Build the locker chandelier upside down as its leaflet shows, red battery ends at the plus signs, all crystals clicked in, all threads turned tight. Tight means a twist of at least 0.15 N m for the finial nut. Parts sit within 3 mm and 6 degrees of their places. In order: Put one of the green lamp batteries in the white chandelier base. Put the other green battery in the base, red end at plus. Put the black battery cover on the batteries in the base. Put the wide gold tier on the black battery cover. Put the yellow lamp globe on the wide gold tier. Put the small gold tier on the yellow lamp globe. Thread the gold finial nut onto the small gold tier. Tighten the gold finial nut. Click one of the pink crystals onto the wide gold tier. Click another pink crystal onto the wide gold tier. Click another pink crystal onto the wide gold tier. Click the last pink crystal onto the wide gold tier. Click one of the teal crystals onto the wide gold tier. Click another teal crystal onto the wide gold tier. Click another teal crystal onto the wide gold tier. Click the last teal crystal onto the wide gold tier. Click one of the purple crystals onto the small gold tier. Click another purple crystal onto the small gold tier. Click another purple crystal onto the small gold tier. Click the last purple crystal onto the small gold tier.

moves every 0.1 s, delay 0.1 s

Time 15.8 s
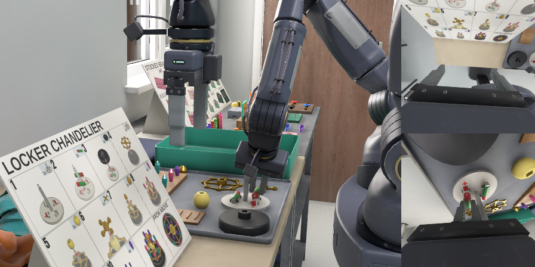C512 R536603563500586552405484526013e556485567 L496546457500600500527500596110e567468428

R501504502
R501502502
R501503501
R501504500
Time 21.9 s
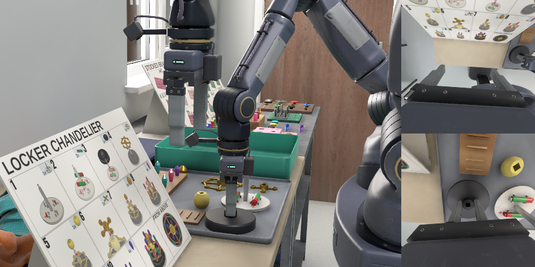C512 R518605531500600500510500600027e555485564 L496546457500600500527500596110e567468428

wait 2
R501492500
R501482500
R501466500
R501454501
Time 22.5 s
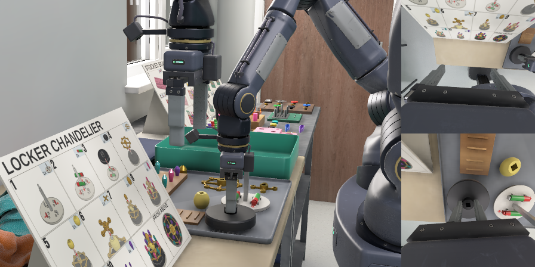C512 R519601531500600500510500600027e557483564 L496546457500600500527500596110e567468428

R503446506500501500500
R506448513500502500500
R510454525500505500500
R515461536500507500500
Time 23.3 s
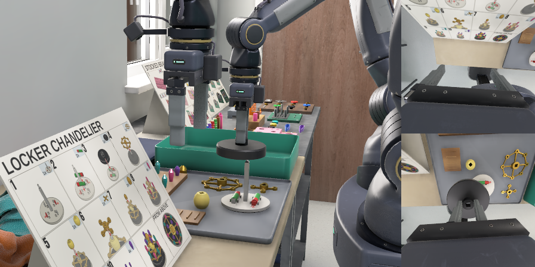C512 R525569551500600499522501598027e588470577 L496546457500600500527500596110e567468428

R511509527501505500500
R506514512
R501511502
R501504500
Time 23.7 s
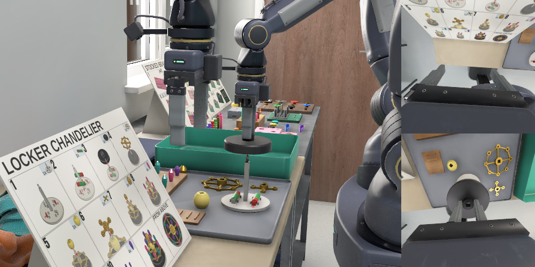C512 R529571563500600500530500596027e593470580 L496546457500600500527500596110e567468428

hold
hold
R501504499
R501509499499501501500
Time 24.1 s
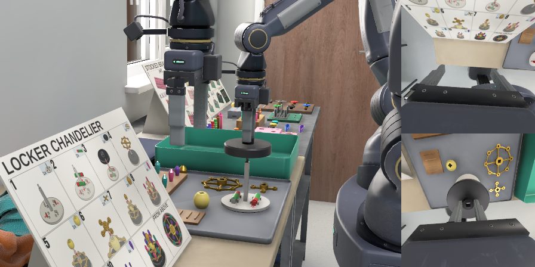C512 R529572563500600500530500596027e592470580 L496546457500600500527500596110e567468428

R502513500
R502513500
R501515500
R501517500
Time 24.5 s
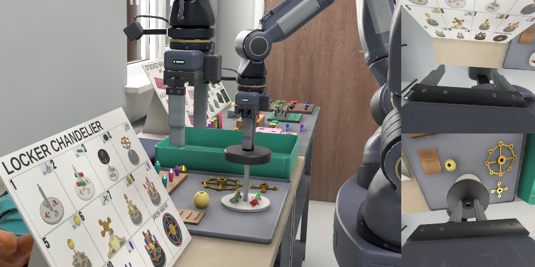C512 R530577563500600499530501595027e590471580 L496546457500600500527500596110e567468428

R501524500
R501530500
R501534500
R501534500
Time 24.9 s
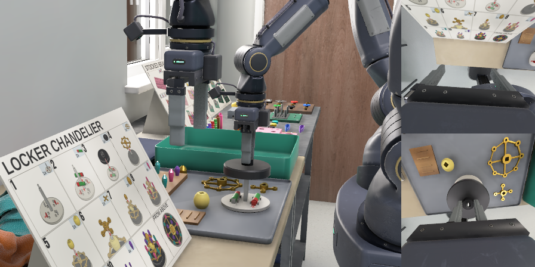C512 R529587563500600499530501595027e583473580 L496546457500600500527500596110e567468428

R501529500
R501524500
R501516500
R501511500
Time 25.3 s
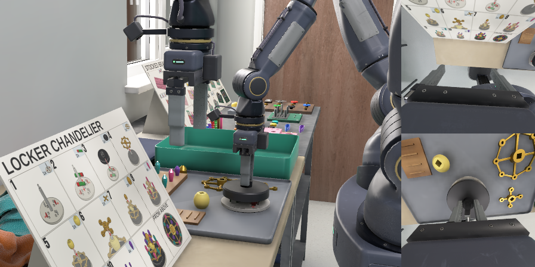C512 R529599563500600499530501595027e573477580 L496546457500600500527500596110e567468428

R501506500
hold
hold
R501500500500500500510
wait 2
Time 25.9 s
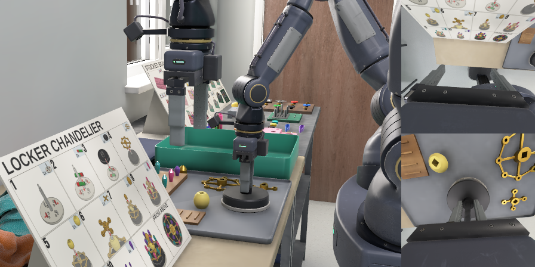C512 R529602563500600499530501595027e571479580 L496546457500600500527500596110e567468428

hold
hold
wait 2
R501492500
R501484500
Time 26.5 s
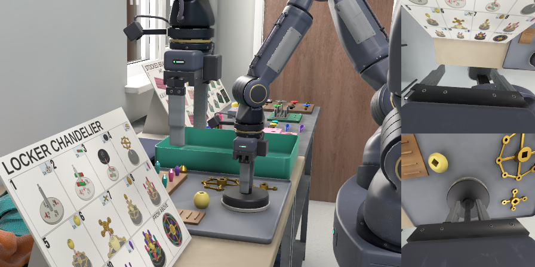C512 R529602563500600499530501595037e570479580 L496546457500600500527500596110e567468428

R501470500
R500459501
R499450505
R497451512
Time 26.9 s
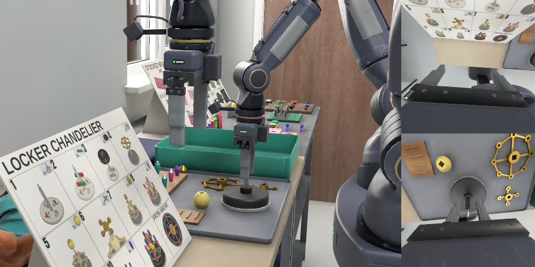C512 R529591563499600499530501595037e579474580 L496546457500600500527500596110e567468428

R493462526500499500500
R489474540
R487490549500499499500
R486502550500499499500
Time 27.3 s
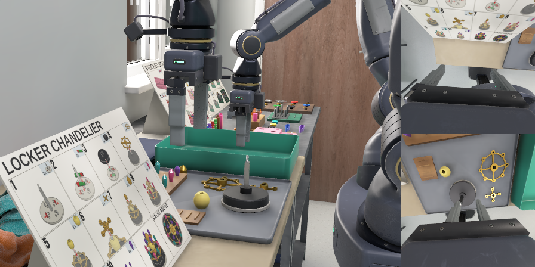C512 R526575573499600499529501596037e590471582 L496546457500600500527500596110e567468428

R487515548e483514518
R488525543501499500500
R491536534
R493544525501499501500
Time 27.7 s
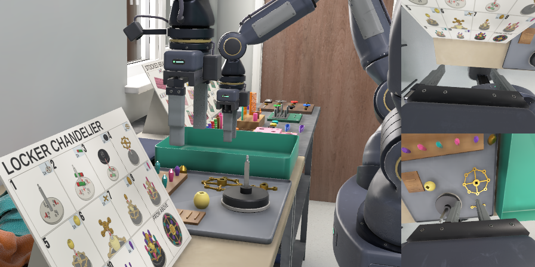C512 R519580592500600499528501596037e583477588 L496546457500600500527500596110e567468428

R496547515
R498545508
R500535503
R501522501
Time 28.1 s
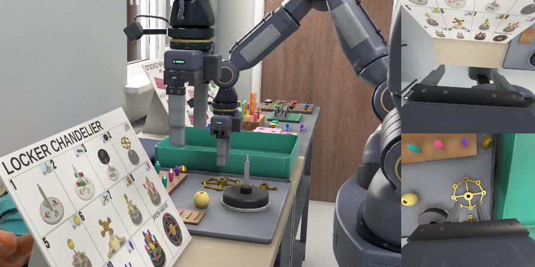C512 R517599600500600500527500596037e573485594 L496546458500600500527500596110e567468428

R501510500
hold
hold
hold
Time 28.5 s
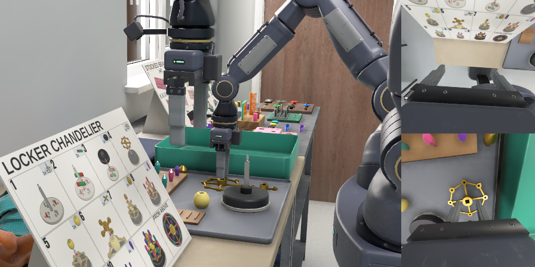C512 R517605600500600500527500596037e569488595 L496546457500600500527500596110e567468428

R501503499
R501508498
R501511498
R500510499
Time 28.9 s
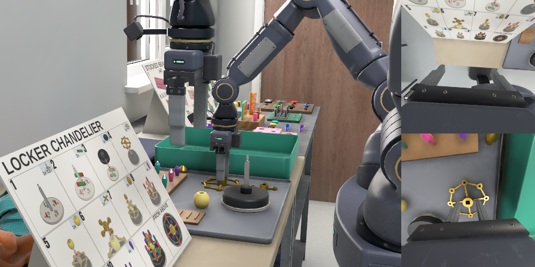C512 R517607600500600500527500596037e569489595 L496546457500600500527500596110e567468428

R500506500
R501502500
hold
R501499500500500500463
hold
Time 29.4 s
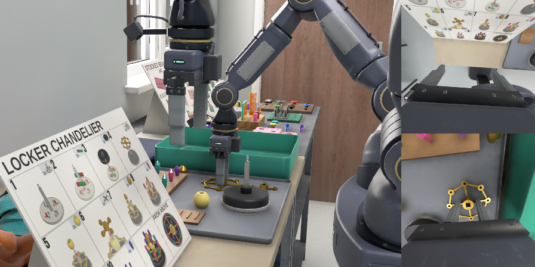C512 R517610600500600500527500596037e567491595 L496546457500600500527500596110e567468428

hold
hold
hold
hold
